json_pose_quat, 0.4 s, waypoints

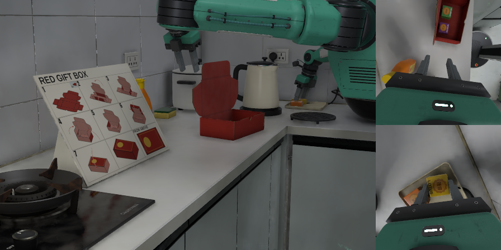R 685 -709 30, 31 -2 -95, -7 -100 -1, 51. L 607 194 246, 2 -38 -93, -100 -8 1, 44. Base. Camera -483 1497 400, 63 -75 -20, -77 -64 0
{"right": {"position": [0.685, -0.709, 0.030], "rotation": [0.003, 0.987, -0.034, 0.158], "gripper": 0.051}, "left": {"position": [0.607, 0.194, 0.246], "rotation": [0.134, 0.723, -0.664, 0.138], "gripper": 0.044}, "base": [0.000, 0.000, 0.000]}

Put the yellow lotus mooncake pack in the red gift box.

{"right": {"position": [0.665, -0.669, 0.078], "rotation": [0.003, 0.987, -0.033, 0.159], "gripper": 0.048}}
